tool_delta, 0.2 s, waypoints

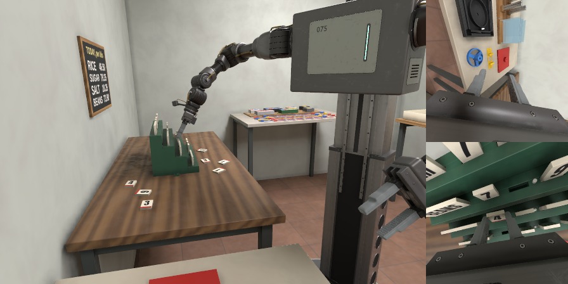R -177 285 1241, -46 87 -18, -13 13 98, 35. L 288 269 422, -81 57 -16, -59 -79 17, 47. Base. Camera 419, -1 25 97, 100 4 0

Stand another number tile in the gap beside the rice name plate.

R499500503500500500490 L500500500 B500500500
